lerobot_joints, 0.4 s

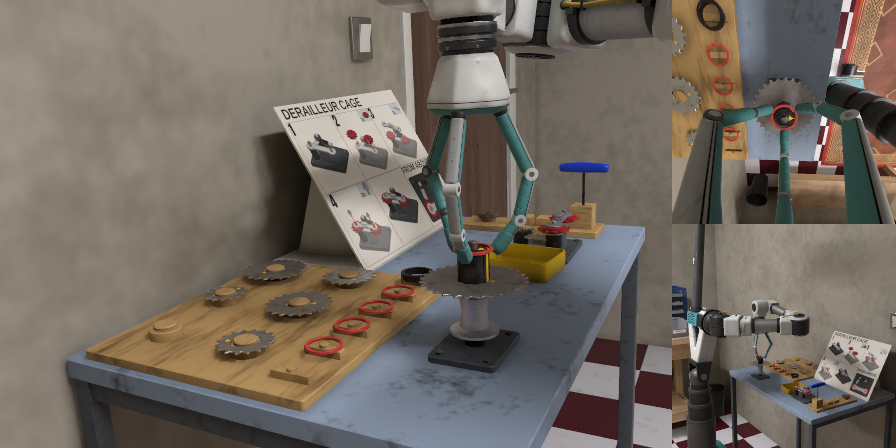R joints 96 41 -81 128 -84 97 115, 351 -81 122, 0 0 -100, -89 46 0, 39, tips 0 -26 199, 23 12 199, -22 14 199. Torso joints 291. Camera 110 588 322, 51 -83 -23, -86 -51 -7
{"j1.pos": 95.7, "j2.pos": 41.1, "j3.pos": -81.1, "j4.pos": 127.9, "j5.pos": -84.2, "j6.pos": 97.2, "j7.pos": 114.6, "grip.pos": 22, "thumb_x.pos": 0.0, "thumb_y.pos": -25.7, "thumb_z.pos": 199.2, "index_x.pos": 23.4, "index_y.pos": 12.1, "index_z.pos": 199.3, "middle_x.pos": -22.2, "middle_y.pos": 13.6, "middle_z.pos": 199.3, "t1.pos": 291.3}

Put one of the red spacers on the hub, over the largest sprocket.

{"j1.pos": 95.1, "j2.pos": 41.2, "j3.pos": -81.5, "j4.pos": 128.1, "j5.pos": -84.9, "j6.pos": 96.9, "j7.pos": 114.6, "grip.pos": 14, "thumb_x.pos": 0.0, "thumb_y.pos": -21.5, "thumb_z.pos": 198.4, "index_x.pos": 17.2, "index_y.pos": 9.3, "index_z.pos": 197.3, "middle_x.pos": -16.8, "middle_y.pos": 10.8, "middle_z.pos": 198.2, "t1.pos": 291.3}
